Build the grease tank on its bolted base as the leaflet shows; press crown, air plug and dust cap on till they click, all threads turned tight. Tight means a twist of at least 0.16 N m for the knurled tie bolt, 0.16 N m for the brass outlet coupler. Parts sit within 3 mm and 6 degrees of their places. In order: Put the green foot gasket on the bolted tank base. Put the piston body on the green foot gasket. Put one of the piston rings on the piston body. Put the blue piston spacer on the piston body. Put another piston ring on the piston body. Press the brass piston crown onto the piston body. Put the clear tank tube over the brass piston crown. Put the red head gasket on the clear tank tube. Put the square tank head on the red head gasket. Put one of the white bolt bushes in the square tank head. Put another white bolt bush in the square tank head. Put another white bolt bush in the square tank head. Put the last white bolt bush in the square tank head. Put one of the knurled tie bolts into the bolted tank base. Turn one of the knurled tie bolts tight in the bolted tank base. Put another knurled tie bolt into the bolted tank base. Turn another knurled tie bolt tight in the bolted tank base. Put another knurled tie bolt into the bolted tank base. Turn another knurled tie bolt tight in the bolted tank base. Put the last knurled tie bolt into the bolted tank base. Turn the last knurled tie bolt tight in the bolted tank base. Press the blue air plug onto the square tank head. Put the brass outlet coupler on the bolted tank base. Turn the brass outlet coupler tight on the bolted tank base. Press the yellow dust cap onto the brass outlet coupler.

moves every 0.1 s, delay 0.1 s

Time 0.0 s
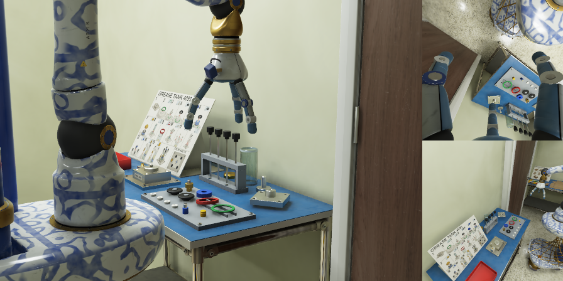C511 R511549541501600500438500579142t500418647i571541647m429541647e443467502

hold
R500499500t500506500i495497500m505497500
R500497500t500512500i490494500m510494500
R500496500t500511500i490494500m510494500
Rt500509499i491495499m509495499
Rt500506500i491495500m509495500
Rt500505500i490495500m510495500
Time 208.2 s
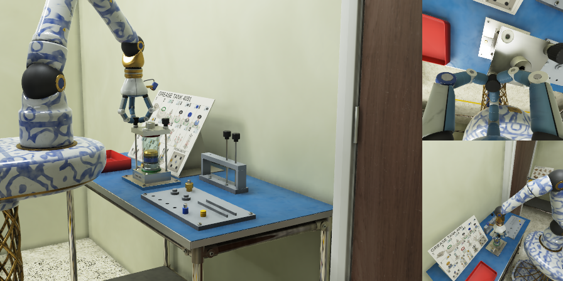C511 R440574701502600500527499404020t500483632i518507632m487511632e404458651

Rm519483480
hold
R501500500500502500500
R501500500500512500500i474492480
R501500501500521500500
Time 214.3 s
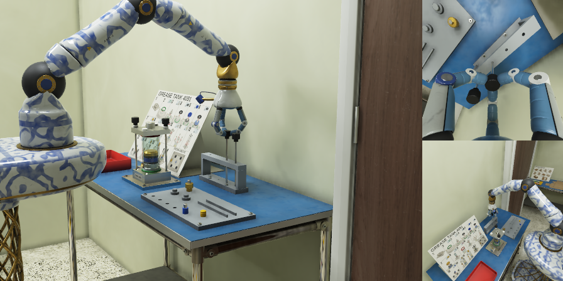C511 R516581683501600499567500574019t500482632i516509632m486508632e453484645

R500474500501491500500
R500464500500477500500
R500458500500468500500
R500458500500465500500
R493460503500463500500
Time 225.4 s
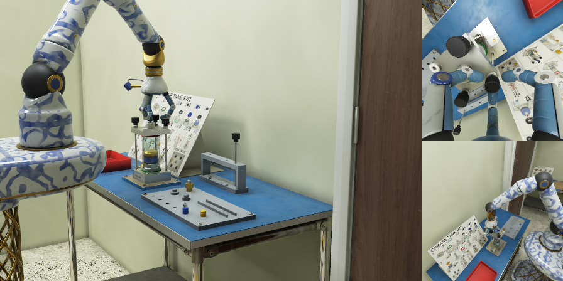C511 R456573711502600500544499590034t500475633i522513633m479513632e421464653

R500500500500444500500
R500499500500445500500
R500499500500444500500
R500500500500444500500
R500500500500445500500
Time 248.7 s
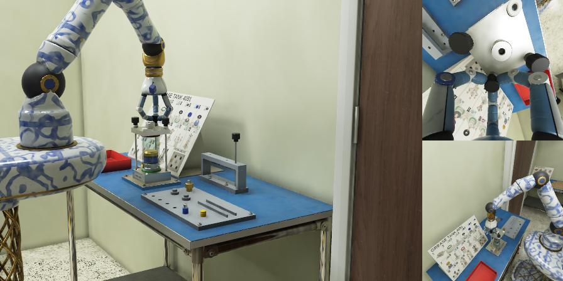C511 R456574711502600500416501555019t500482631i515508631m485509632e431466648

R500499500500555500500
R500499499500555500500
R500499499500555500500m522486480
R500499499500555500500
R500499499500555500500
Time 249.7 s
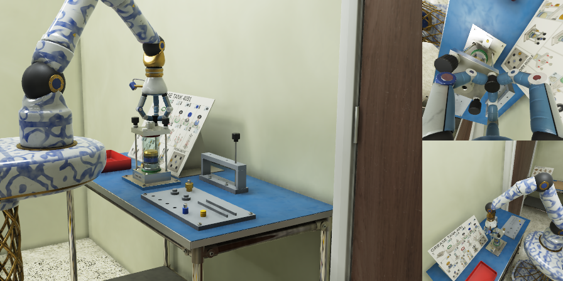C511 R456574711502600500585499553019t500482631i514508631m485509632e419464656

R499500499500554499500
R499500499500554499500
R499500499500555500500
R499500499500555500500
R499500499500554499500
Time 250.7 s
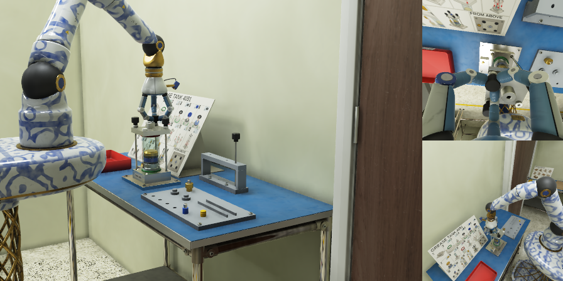C511 R455573710501600500515500401020t500482632i518506632m488512632e408465663

hold
R501500500500511500500t500516488i474492480m518481480
R501500500500519500500
R501500500500513500500
Ri473495480m516478480
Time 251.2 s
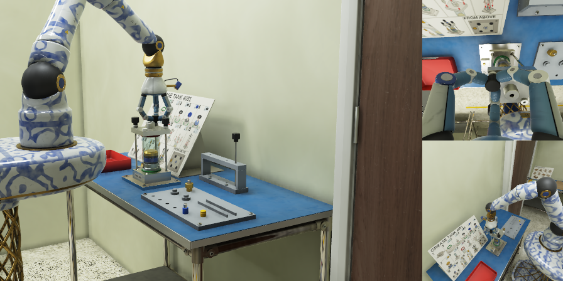C511 R456573710502600500500500400020t500482632i518504632m489513632e407465663

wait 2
R501500500500501500500t500509494i486495491m511488490
Rt500501500i499500500m501500500
Rt500499500i501500500m499500500
R501498500t500498500i502501500m498501500
R500491500t500497500i502502500
R501484499500498500500t500497500i503502500m498501500
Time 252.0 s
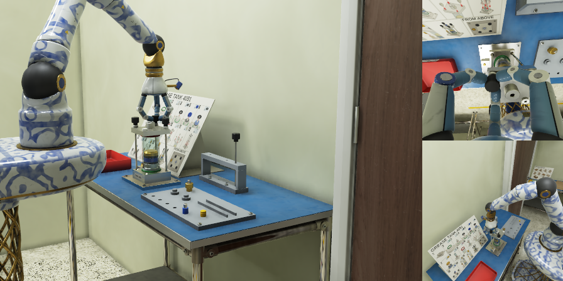C511 R456573710502600500498500400023t500480632i519504632m487514633e407466664

R511483493500487500500t500494500i504505500m492502500
R524485487500475501500i503506500m491500500
R534492481499465501500i502506500m493499500
R541497477500459500500
R544501475500458500500m499499500
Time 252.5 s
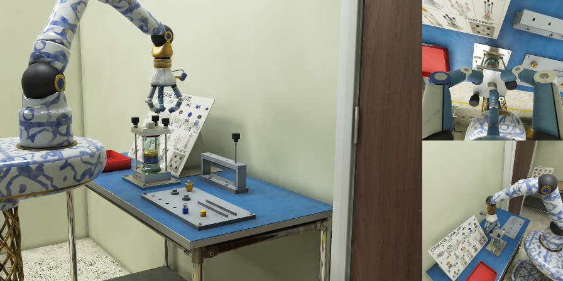C511 R465566705501600500532499405036t500474632i523511632m479515632e412464659

R545502474500457500500
R544502475500457500500i500501500
R543502475500457500500
R544503475500457500500
R545503475501457499500
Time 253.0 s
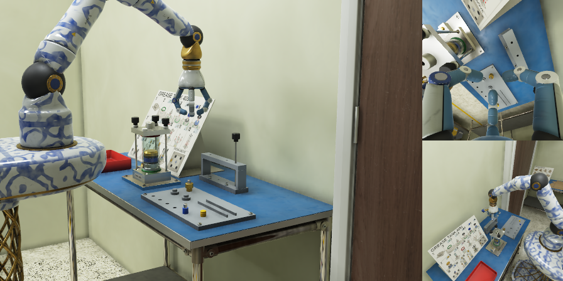C511 R490566691501600499591499459037t500473632i523513632m478514632e428467653

R544502475501456499500
R543503474500457499500
R542506476500459500500
R539508478500461500500
R527511484501470499500
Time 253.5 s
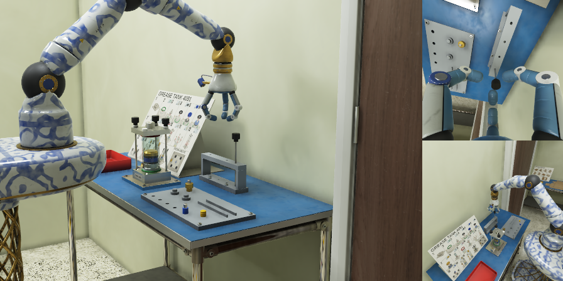C511 R514569677501600500592499540037t500474632i523513632m478514632e445476645

R515513491501479499500
R506509496500489499500
hold
hold
hold
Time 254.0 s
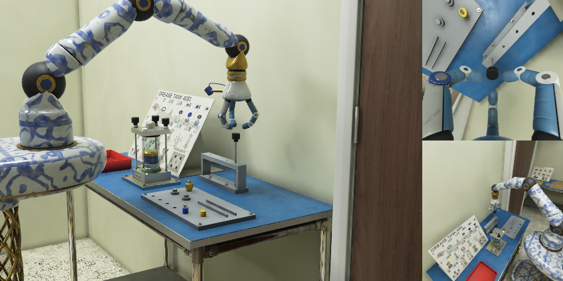C511 R522574672501600500573499568037t500474632i523513632m478514632e452482642

R501504501
R501509500
R500512500
R499513500
R499512500
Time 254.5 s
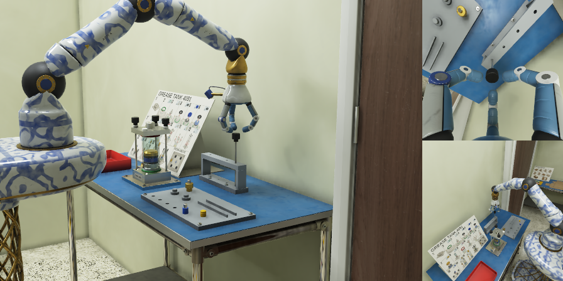C511 R522577672501600500573499568037t500474632i523513632m478514632e453483643

R500509500
hold
R500501500
hold
hold
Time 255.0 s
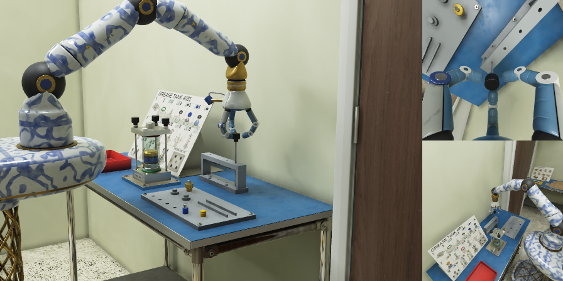C511 R522581672501600500573499568037t500474632i523513632m478514632e454484643

Rt500503500i498499500m502498500
Rt500505500i496498500m504497500
hold
Rt500503500i496498500m504497500
Rt500503500i496498500m504497500
Ri496498500m504498500
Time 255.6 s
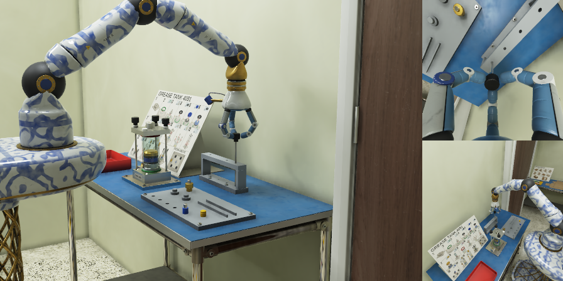C511 R522581672501600500573499568027t500479632i519511632m482510633e454484643

Rt500503500i496498500m504498500
Rt500503500i496498500m502499500
Rt500502498i496497497m505497496
Rt500509494i487492490m514492489
Rt500515488i479488481m522488480
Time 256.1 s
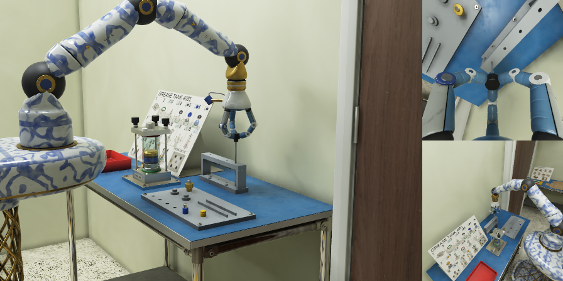C511 R522581672501600500573499568021t500481632i516509632m485508632e454484643

Rt500517489i478488481m522488481
R500498500t500516489
R500490500
R500480500500497500500
R500470500500486500500m523488480
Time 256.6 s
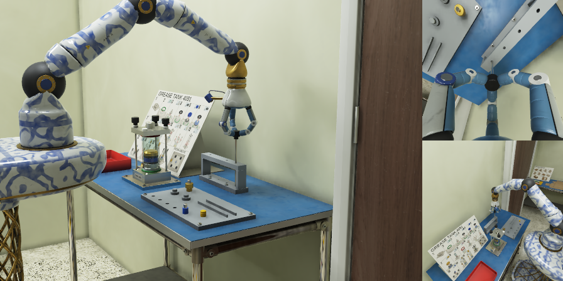C511 R522578672501600500573499569019t500482631i514509631m485508632e454484643

R500463500500476500500
R500460500500471500500
R498459500500468500500
R487462502500466501500
R475467504500464500500
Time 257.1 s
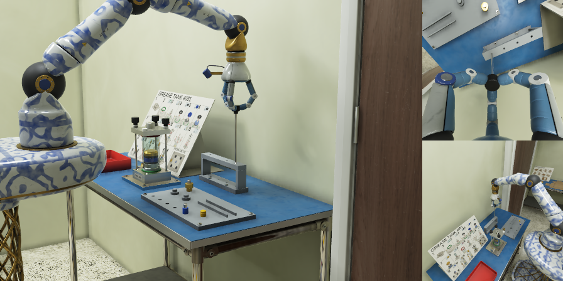C511 R521557672502600500530500595019t500482631i514509631m485508632e450477638

R464473506500462500500
R457478507499462500500
R454481508499461501500i480486482
R453482508500461501500
R453482508500461501500
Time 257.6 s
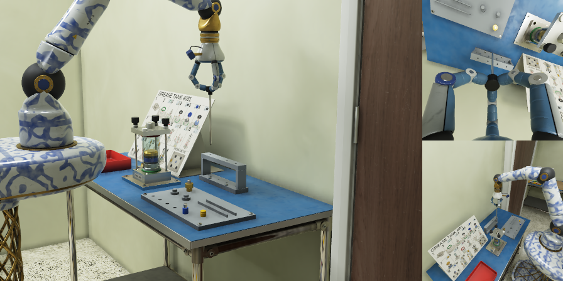C511 R499544676502600500458501591019t500482631i515509631m485508632e435464632

R453482507500461501500
R453483508500461501500
R453483508499461501500
R453483508499462501500
R453483508500462501500
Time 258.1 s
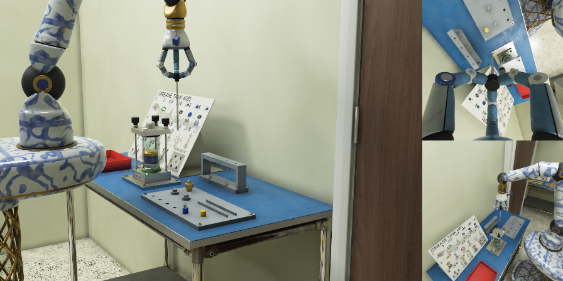C511 R473535680502600500407502537019t500482631i515509631m485508632e416454627

R454483508500462501500
R458484507500465501500
R467488506500473501500
R478492504500482501500
R489496502500491501500
